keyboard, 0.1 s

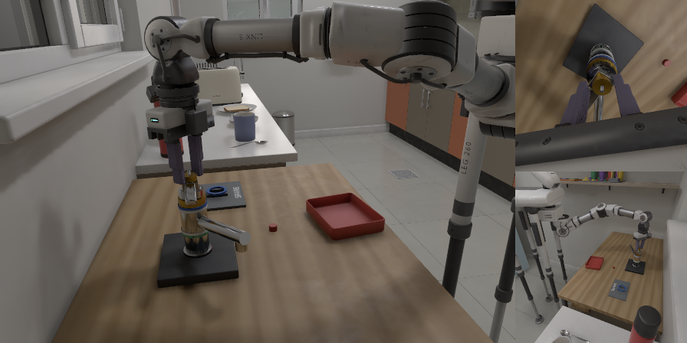R -133 236 637, 1 100 0, 57 0 82, 34. Base. Camera 413, -2 35 94, 100 5 0

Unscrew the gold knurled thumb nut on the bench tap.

> e2
